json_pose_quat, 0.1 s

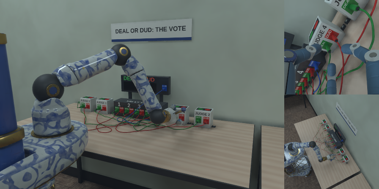R 621 -320 85, 95 -2 -30, -30 0 -96, 42, tips 0 -30 147, 25 15 146, -25 14 146. Base. Camera -574 -703 489, 88 43 -21, 43 -90 -2
{"arm": {"position": [0.621, -0.320, 0.085], "rotation": [0.413, -0.564, 0.574, -0.426], "gripper": 0.042, "thumb": [0.000, -0.030, 0.147], "index": [0.025, 0.015, 0.146], "middle": [-0.025, 0.014, 0.146]}, "base": [0.000, 0.000, 0.000]}

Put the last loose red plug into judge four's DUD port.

{"arm": {"position": [0.566, -0.319, 0.116], "rotation": [0.400, -0.578, 0.586, -0.404], "gripper": 0.050, "thumb": [0.000, -0.033, 0.147], "index": [0.029, 0.017, 0.146], "middle": [-0.029, 0.017, 0.146]}}
